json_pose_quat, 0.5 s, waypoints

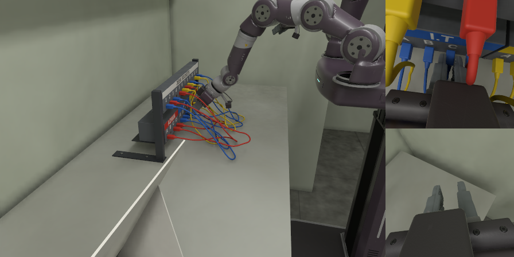R 315 -526 355, 55 -65 -52, -76 -65 0, 27. L 622 28 90, 68 0 -73, 0 -100 0, 14. Base. Camera 285 1197 563, 25 -88 -41, -96 -27 -1
{"right": {"position": [0.315, -0.526, 0.355], "rotation": [0.204, 0.793, -0.365, 0.443], "gripper": 0.027}, "left": {"position": [0.622, 0.028, 0.090], "rotation": [0.001, -0.930, -0.002, -0.368], "gripper": 0.014}, "base": [0.000, 0.000, 0.000]}

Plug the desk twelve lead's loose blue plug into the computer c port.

{"right": {"position": [0.318, -0.526, 0.354]}, "left": {"position": [0.623, 0.028, 0.089], "rotation": [-0.001, -0.929, -0.003, -0.370], "gripper": 0.029}}
